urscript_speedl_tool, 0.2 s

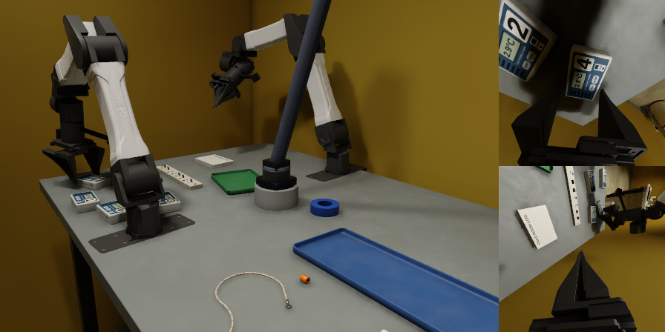R -101 168 1305, -64 59 -50, -44 -81 -39, 0. L -432 323 1056, -10 99 8, -50 2 -87, 66. Camera 346, 0 27 96, 100 1 0

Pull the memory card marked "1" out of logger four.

speedl(in_tool([0.001, -0.001, 0.001, 0.00, 0.00, 0.00]), a=5) # right
rq_move(255) # right
speedl(in_tool([0.003, 0.009, -0.058, -0.02, 0.04, 0.02]), a=5) # left
rq_move(32) # left
